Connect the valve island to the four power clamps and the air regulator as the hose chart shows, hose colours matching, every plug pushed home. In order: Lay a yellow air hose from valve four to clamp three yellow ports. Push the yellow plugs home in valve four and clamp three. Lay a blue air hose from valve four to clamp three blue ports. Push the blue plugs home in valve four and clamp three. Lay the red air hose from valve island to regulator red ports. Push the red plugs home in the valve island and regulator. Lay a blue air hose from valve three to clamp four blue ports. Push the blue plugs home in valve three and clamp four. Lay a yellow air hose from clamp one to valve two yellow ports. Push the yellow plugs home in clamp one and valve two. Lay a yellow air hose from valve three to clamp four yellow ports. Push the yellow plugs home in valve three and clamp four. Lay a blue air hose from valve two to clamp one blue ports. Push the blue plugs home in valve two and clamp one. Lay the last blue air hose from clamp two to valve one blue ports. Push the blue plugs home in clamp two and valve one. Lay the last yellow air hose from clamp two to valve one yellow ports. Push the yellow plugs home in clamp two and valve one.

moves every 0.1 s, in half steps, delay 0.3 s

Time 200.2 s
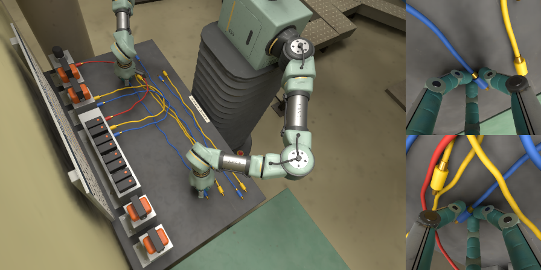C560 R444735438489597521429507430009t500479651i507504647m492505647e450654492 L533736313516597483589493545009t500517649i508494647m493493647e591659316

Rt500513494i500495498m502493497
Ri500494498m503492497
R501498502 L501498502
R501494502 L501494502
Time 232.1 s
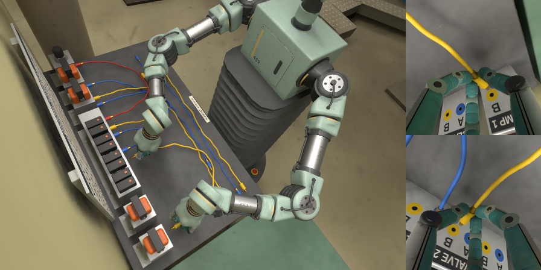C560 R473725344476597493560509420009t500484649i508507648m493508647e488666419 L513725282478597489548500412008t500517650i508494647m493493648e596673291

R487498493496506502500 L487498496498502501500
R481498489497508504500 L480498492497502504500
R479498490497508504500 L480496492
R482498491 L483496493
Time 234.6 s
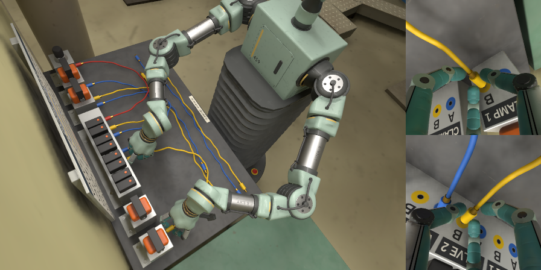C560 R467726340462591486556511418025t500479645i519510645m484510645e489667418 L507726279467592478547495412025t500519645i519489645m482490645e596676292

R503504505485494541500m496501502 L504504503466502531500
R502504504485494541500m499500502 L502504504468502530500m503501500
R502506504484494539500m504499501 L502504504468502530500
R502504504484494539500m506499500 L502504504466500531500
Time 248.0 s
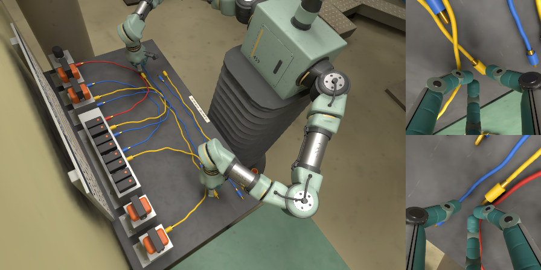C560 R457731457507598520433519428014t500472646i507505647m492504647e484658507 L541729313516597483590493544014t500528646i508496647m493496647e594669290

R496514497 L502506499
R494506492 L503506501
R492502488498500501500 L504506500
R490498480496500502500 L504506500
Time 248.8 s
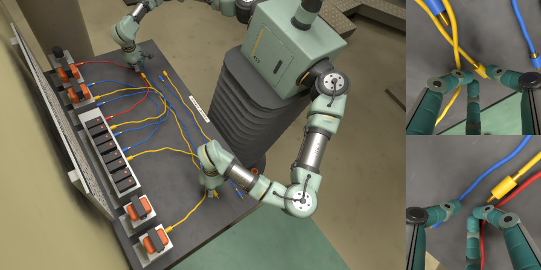C560 R454736459513598518435522427014t500472646i507504647m492504647e484661505 L541731313516597483590493544014t500528646i508496647m493496647e594670291

R523496475498504528500m502501499 L503504501
R528496472501502524500m501500499 L503504501
R533496468505502518500i499500500 L503504501
R536496464506500512500
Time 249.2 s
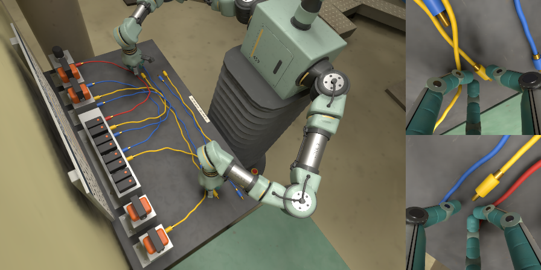C560 R453736453501599516432513427014t500472646i507504646m493504647e484661506 L541732313516597483590493544014t500528646i508496647m493496647e594672291

R536496464507500510500m500500501 L502502499
R532498470 L503504501
R530498476505500504500m501500500 L504506500
R523498484 L505510502
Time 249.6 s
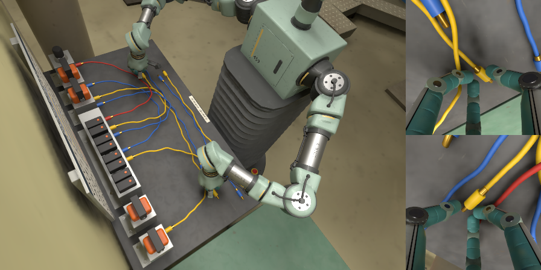C560 R458736448491598518431507428014t500472646i507504646m493504646e483662503 L541733313516597483590493544014t500528646i508496647m493496647e594672291

R519498488 L505510502
R512498494501500502500 L505508502
hold
L503500501
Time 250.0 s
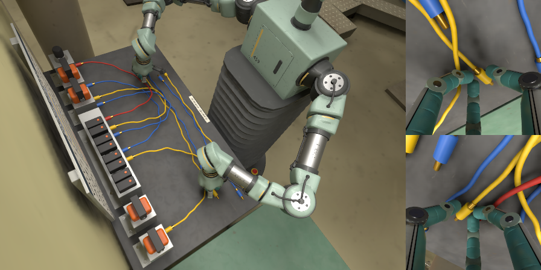C560 R462736444489597520430507428014t500472646i507504646m493504647e482662500 L541735313516597483590493544014t500528646i508496647m493496647e595673292

hold
hold
Lt500497502
hold
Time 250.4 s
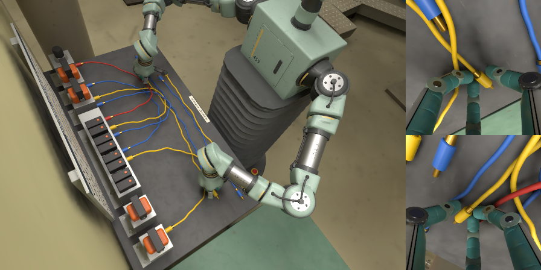C560 R463736444488597521430507428014t500472646i507504646m492504647e482663499 L541736313516597483590493544014t500528646i507496647m493496647e595674292

hold
Lt500496501
hold
Lt500496501
Lt500496501
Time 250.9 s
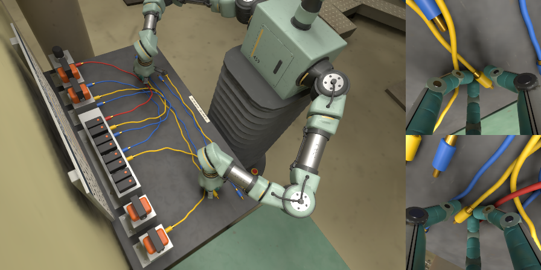C560 R463736444488597521430507428014t500472646i507504646m492504647e482663499 L541736313516597483590493544012t500525649i507496647m493496647e595674292

Lt500496500
Lt500495500m501501499
Lt500494499
Lt500493499i499501500m502502498
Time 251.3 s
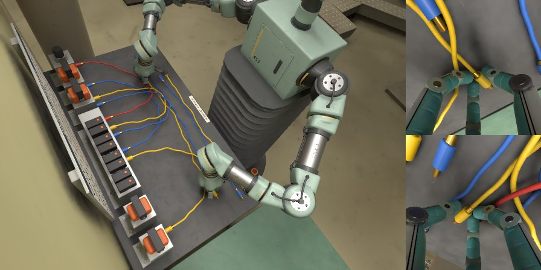C560 R463736444488597521430507428014t500472646i507504646m492504647e482663499 L542736313516597483590493544010t500522650i507495647m493495647e595674292

Lt500491497i499502500m502503498
Lt500489496i499503500m503505498
Lt500487495i498505499m503506498
Rt500503502
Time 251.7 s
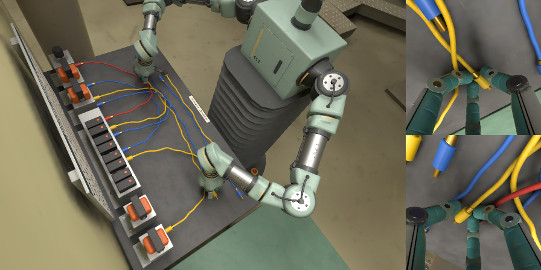C560 R463736444488597521430507428014t500472646i507504646m492504647e482663499 L542736313516597483590493544009t500520651i507495647m493495647e595674292

hold
Lt500489496i500502499m500502500
Rt500504501 Lt500488495i501502499
Li502503499
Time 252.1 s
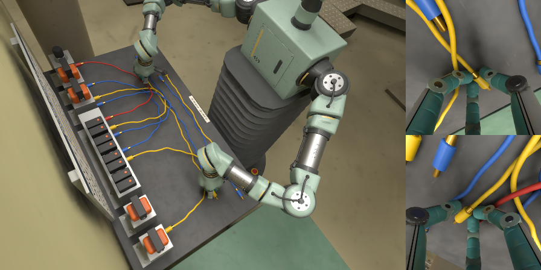C560 R463736444488597521430507428013t500473648i507504646m492504647e482663499 L542736313516597483590493544008t500518650i507495648m493494647e595674292

Rt500504501 Lt500487494i501505498
Rt500504501 Li500507498
Rt500504501 Li498508497m500503499
Rt500505500
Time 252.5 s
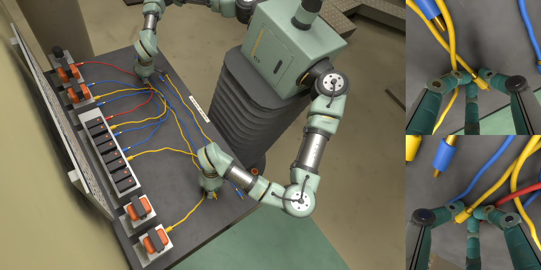C560 R463736444488597521430507428011t500477649i507504646m492504647e482663499 L542736313516597483590493544009t500517649i508493647m493492648e595674292

Rt500507499i500499500
Rt500510497m501499499
Rt500512496m501498499
Rt500513495i500497500m502496498
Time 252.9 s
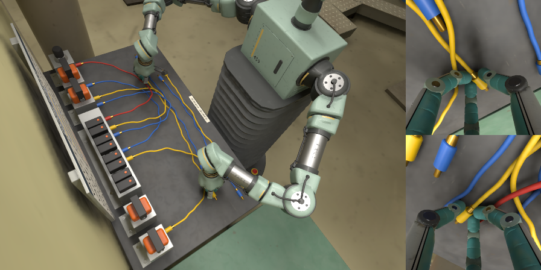C560 R463736444489597521430507429010t500479651i507505646m492505647e481662499 L542736313516597483590493544009t500516649i508493647m493491647e595674292

Rt500513494i500496500m502493497
Ri500494500m503492497
R500498500i499493499 L500498500
R501494502t500512495 L500494500
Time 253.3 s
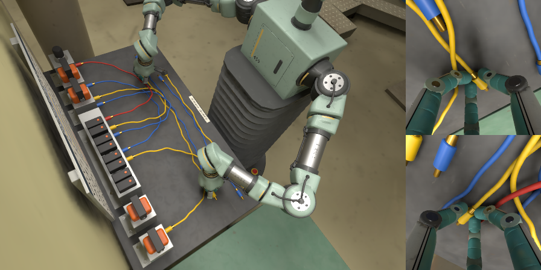C560 R463736444489597521430507428009t500482650i507506647m493507647e481662499 L542736313516597483590493544009t500516649i508493647m493491647e595674292

R503488501502500504500 L501488502496500500500
R504480500505500506500 L502478504492500497500
R511464499514500513500 L505462506483502493500
R518448500519498520500 L513448512474506489500
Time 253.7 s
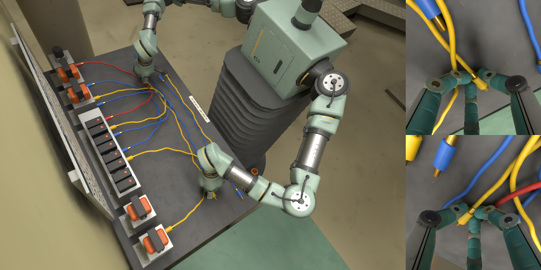C560 R463735444489597521430507428008t500482649i507506648m493507647e481662499 L541735313516597483590493544009t500516649i508493647m493491647e595674292

R536430504522494525500 L526432520470514489500
R552420509522490525500 L541422528470522489500e451416500
R566414516517486520500 L557414534478532491500e470412495
R569414517512482514500 L559414537483540493500e481420494
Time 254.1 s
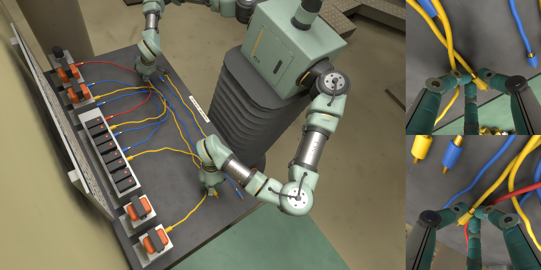C560 R464730444481594527430507429008t500482649i507506648m493507647e480660497 L542730314520594473590494543009t500516649i508493647m493491647e590668291

R544428507506474508500 L536428531491544496500e482432500
R508446494504468503500 L496446522494546496500e476454506
R463468476501460502500 L449470510496546497500e469486514
R428484465500456500500 L412486504499546498500e463504519
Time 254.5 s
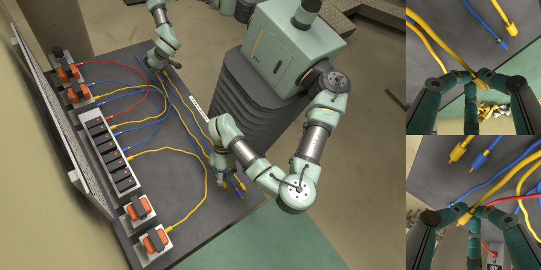C560 R474716446468589533436505423008t500482649i507506648m493507647e477651494 L550716319517589457596495526009t500516649i508493647m493491647e585654291

R410496460497452499500 L391496506499546498500e456522524
R406500465497452499500 L382498515502546499500
R410502474497452499500e516548528 L382502533502546499500
R414502481497452499500 L380502547504544498500
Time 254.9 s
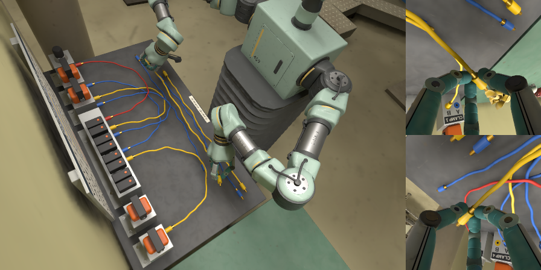C560 R468711442461588525455505411008t500482649i507506648m493507647e478649495 L542711321506588453600494501009t500516649i508493647m493491647e580649292

R419504485496452497500 L380506559504544500500
R419504485496452497500 L377506563504544500500e432548564
R419506487495454496500 L379510566506544499500e434552569
R423508490497454495500 L381510570505542497500e434556578
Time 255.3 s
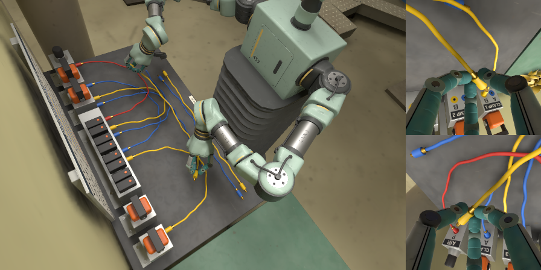C560 R451712437457590512483505402008t500482649i507506648m493507647e481657500 L518712327494589454596492472009t500516649i508493647m493491647e568656301

R430512495498456492500 L386514576507542496500
R436514499500456491500 L390516583509540495500
R441516503499456489500 L393520586510540493500
R444518504501456488500 L394520588512540492500
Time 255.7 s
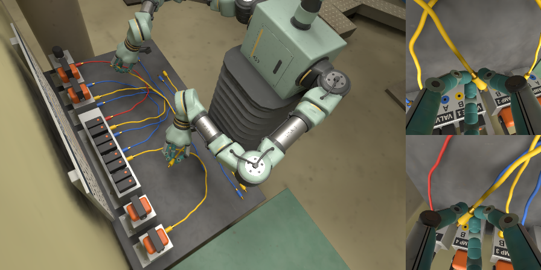C560 R438714435459591499509503400008t500482649i507506648m493507647e482660503 L498714339486590460586491450009t500516649i508493647m493491647e557664313

R445520503501458488500 L397522588512540492500
R445520501501458488500 L400522585512540492500
R447522498503460487500 L408524567511538490500
R452524493503462487500 L420524545509536491500
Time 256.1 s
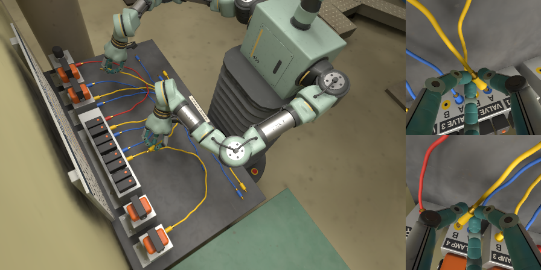C560 R428718435467594491533502406008t500482649i507506648m493507647e482662502 L480718353483593469572491432009t500516649i508493647m494491647e547671330

R458524488504464489500 L438526518507534492500
R466522481504468491500 L454524499506530495500
R478514484 L475516490505520497500
hold
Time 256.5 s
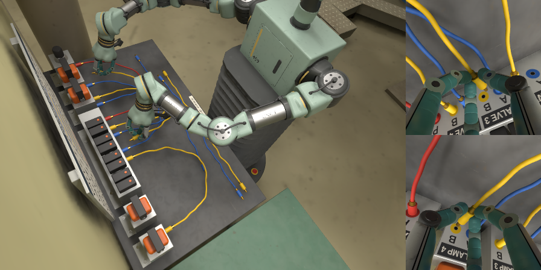C560 R420722435476596486550500414008t500482649i507506648m493507647e481663497 L466722362484596477558490419009t500516649i508493647m493491647e541671343

hold
hold
hold
hold
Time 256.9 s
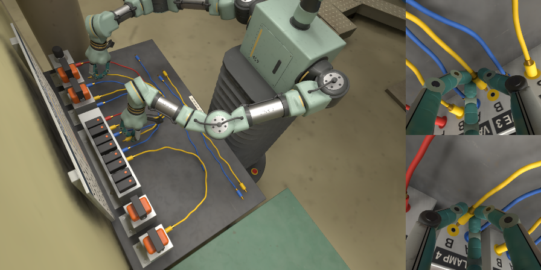C560 R416725432481597485560500420008t500482649i507506648m493507647e479665490 L461725361483597481548491413009t500516649i508493647m493491647e538670349

hold
hold
L508496498
hold
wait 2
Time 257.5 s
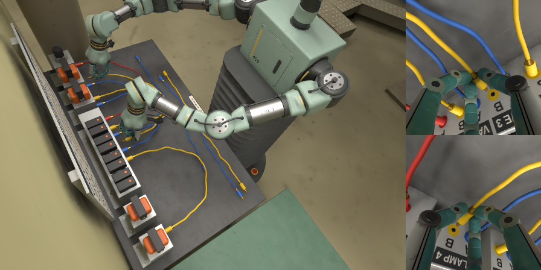C560 R416725432481597485560500420008t500482649i507506648m493507647e479665490 L461725361483597481549492413009t500516649i508493647m493491647e538670349

hold
R495496496502496499500 L497496495500498500500
R489498492503494496500 L490496489498496501500
R484498486503494496500 L482496487
R484498486503494496500 L482498487499496503500
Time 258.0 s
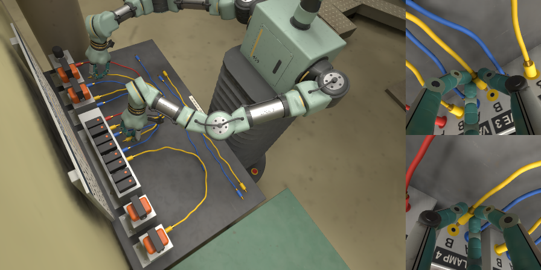C560 R416725432481597485560500420008t500482649i507506648m493507647e479665490 L462725361483597481549492413009t500516649i508493647m493491647e539671348

R486496487 L486498489501496502500
R491496491 L491498491
R495494494 L495496491
R495494496 L497496495
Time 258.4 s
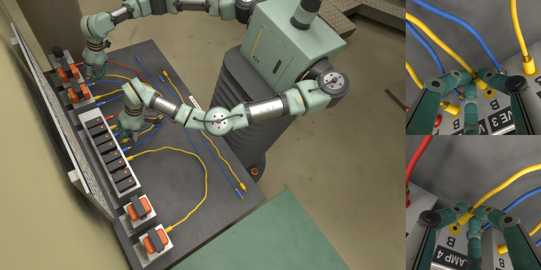C560 R413725431483598486562499422008t500482649i507506648m493507647e477665485 L459725360483597480550491414009t500516649i508493647m493491647e537668351

R495494494 L497494495497500504500
R494496492 L497496495496500506500
R494496492499500503500 L496496493496500506500
R495496494 L498498492496500506500
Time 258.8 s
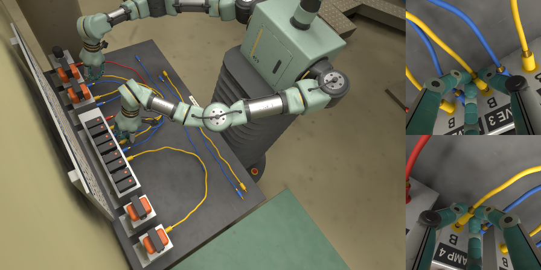C560 R411725430484598486563499423008t500482649i507506648m493507647e477665482 L456725358483597481551492415009t500516649i508493647m493491647e536666354

hold
Lm500503500
Lt500490496
L503496496
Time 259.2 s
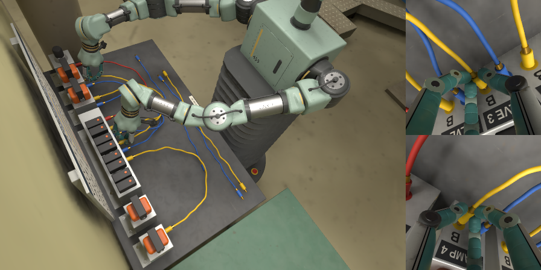C560 R410725429483598486563500423008t500482649i508506648m493506647e476665480 L455725358481596479552492415009t500516649i509493647m493491647e536667354

Li497508497
hold
R501496497497500504500t500501497i507503498m490502500 L503496496497500504500t500502497i508498499m490499499
R503498496496500509500t500498496i511506497m486504499 L504498498495502507500t500504497i510496499m486498498
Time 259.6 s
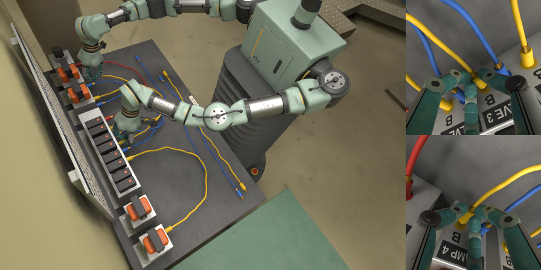C560 R410725429483598486563500422008t500483649i508506648m494506647e476665480 L455725357480596478552492415009t500516649i509493647m494491647e536667354

R504500498493500517500t500498496i512506497m484505499 L506500499488502513500t500505497i511496499m485497498
R506502499489500528500t500498497i511504498m486504500 L506500499482504518500i508497500m484497500
R505500497487498536500t500499501i503501501m488503501 L505500497477504521500t500501500i502499500m485498501
R506502499486500539500i499499502 L506502499474504524500t500499501i498500501m488499502
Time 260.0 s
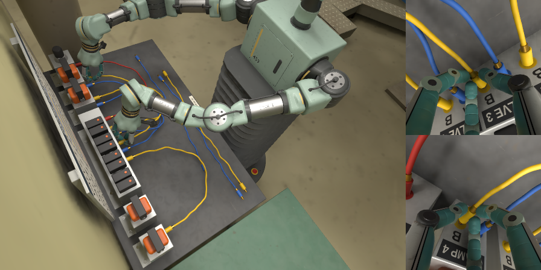C560 R410725429481597485563500422014t500482647i512508646m490507646e477665481 L455725357478595477552491415014t500518647i513492646m492492645e537668353

R507502501486500539500i497498502 L506502499472504525500i497501501m490499502
R507502501486500539500i496498501m496501501 L507502501473504527500m491499503
R505504502486498539500i496498500m499500501 L506504499473504527500m493499503
R504504500486498539500m504499501 L506504499473504527500
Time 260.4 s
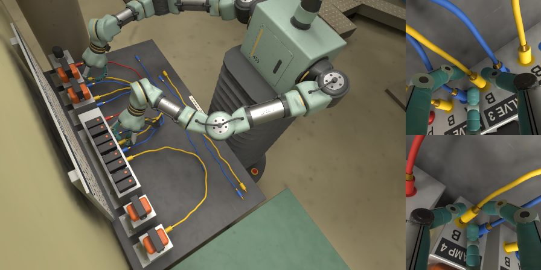C560 R410726429465591479563507423029t500480646i520512646m479511645e480668491 L455726357467589467550487415026t500521646i519489646m482490644e540673348

R504504500484498539500i498498500m506498501 L506504499473504527500m498500502
R504502500485498541500m506498500 L506504499473504527500m501500501
R504502500485498541500 L506504499472504528500m502500501
R504502500485498541500i500500499 L506504499472504528500m505501500
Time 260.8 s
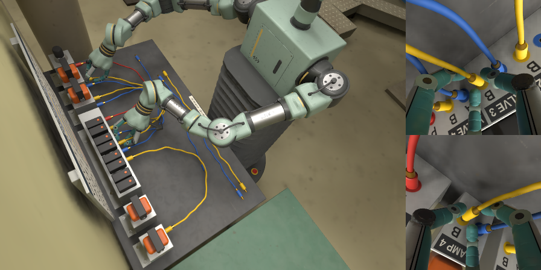C560 R409727428446580473561514422028t500480647i517510647m477512647e485672500 L455727357454577456551482416028t500520647i517490647m476489647e542678345

R502502499487500540500i501500499 L504504498472506528500m506501499
R502502499487500540500m501500500 L504504498473506527500m506501499
R501500497485498541500 L504504498473506527500
R499500498485498541500 L503504496473504527500i501500499
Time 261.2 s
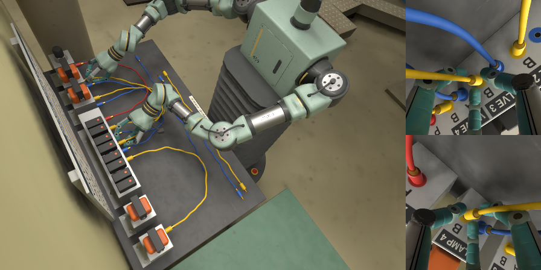C560 R409727428430563466557521421023t500480647i516509647m482510647e490677506 L455727356442561446552477418027t500520647i517490647m477489648e545683345

R500500500488498533500 L504502498478504523500
R503500501493500522500 L502500499485502514500
R503498501
L504500498i503499501
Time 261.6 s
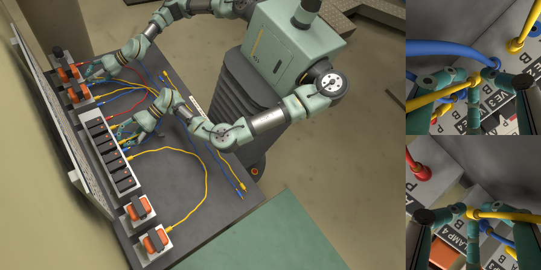C560 R408727428417541461552527419024t500480647i517510647m483510647e497689508 L455728356431540439554472420023t500520647i516490646m483490647e547688346

hold
hold
R502500499t500504500i497498500m503498500 Lt500497500i500501501m504502500
R504502498t500505500i496498500m505498500 Lt500495500i497502501m505503500
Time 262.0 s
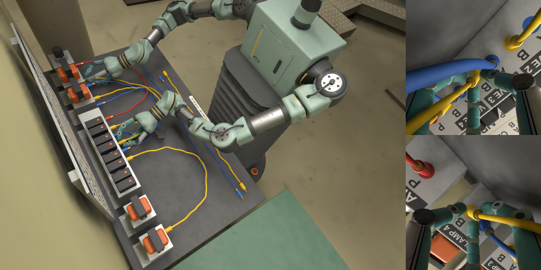C560 R408727428415534460550529418024t500480647i517510647m483510647e499691507 L455727356429534438554471421023t500520647i516490646m483490647e547688347

Rt500505500i496498500m505497500 Lt500495500m505503499
Rt500505500i495497500m505497500 Lt500495500i496503500m505503499
Rt500505500i498499500m502498500 Lt500495500i495503500m501500499
Rt500505498i493496497m507496497 Lt500495500i495503499
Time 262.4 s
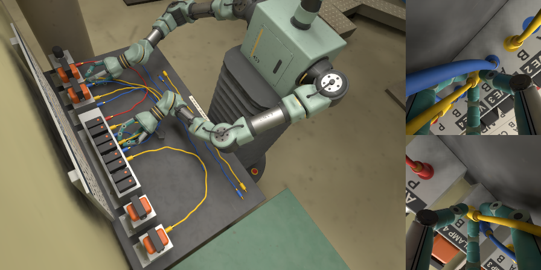C560 R408728428415534460550529418017t500484647i515509647m486508647e499692507 L455727356429534438554471421017t500516647i515491647m486492647e547688347

Rt500515492i481489489m519489488 Lt500495497i493505496m509505496
Rt500524485i471483479m529483478 Lt500486492i481511488m521512488
Rt500525484i470482476m531482475 Lt500478486i472517478m531518478
R502498499m531482476 L501498497t500476485i470518476m532518476
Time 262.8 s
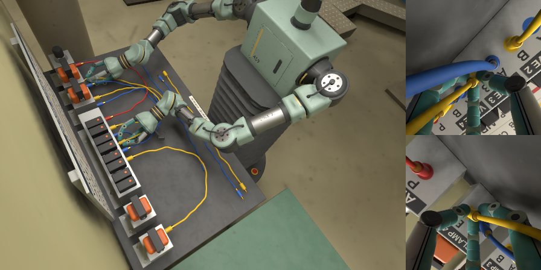C560 R408728428415534460550529418013t500487647i513508647m487507647e499692507 L455728356429535438554471421013t500513647i512492648m485491647e548689347

R496496497 L497496495
R490492494i472483477 L494496492
R484490490 L486496487e489482505
R479490486 L480496483
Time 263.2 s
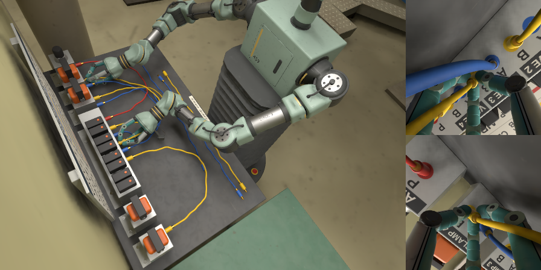C560 R408728428415534460550529418010t500488646i511507646m488507647e499692507 L455727356429534438554471421009t500511646i511494646m488493646e547688347

R477492485 L479496481
R477494485 L478496480
R479496486 L480500483
R480498488 L483502484
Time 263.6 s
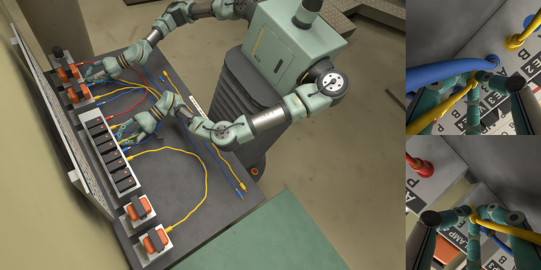C560 R407727427415534460550529418009t500488646i511507646m489508646e498691505 L454727355429535438554471421009t500511646i511494646m489493646e546687347

R486500489
R486500489
hold
hold
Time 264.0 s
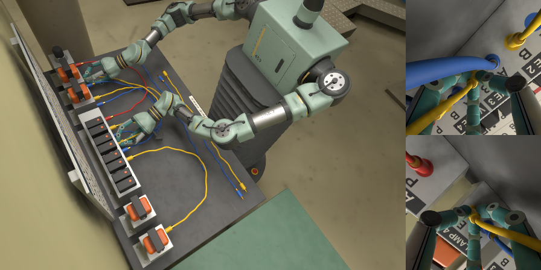C560 R406727427415534460550529418009t500488646i511506645m490508646e497691504 L453727355429534438554471421009t500512646i511495646m489493646e546686348

R495500494 L493500490
R503500501 L503500496
R506498504 L509500500
R509498504 L513500503
R509498504
L510500502
